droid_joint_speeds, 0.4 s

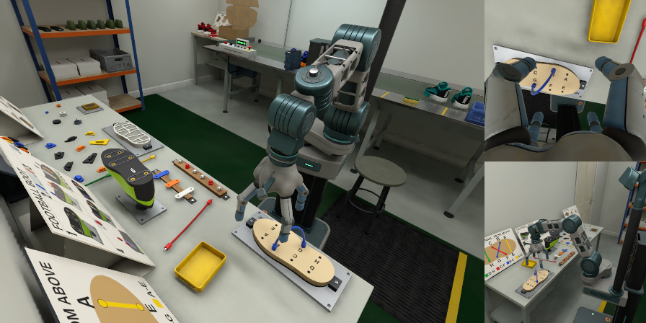R joints -69 72 25 90 5 65 122, 546 119 154, -3 -3 -100, -63 -78 4, 142, tips 0 -80 158, 81 0 158, 0 81 158, -81 0 158. Torso joints 576. Base. Camera 982 288 609, -70 -43 -57, -56 82 7

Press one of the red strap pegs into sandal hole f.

[0.45, -0.08, 0.14, -0.04, 0.32, 0.17, -0.71, 0.33, 0.000, 0.040, 0.000, -0.038, 0.000, 0.000, 0.000, -0.035, 0.001, 0.036, 0.000, 0.000, 0.000, 0.000, 0.000, 0.000]
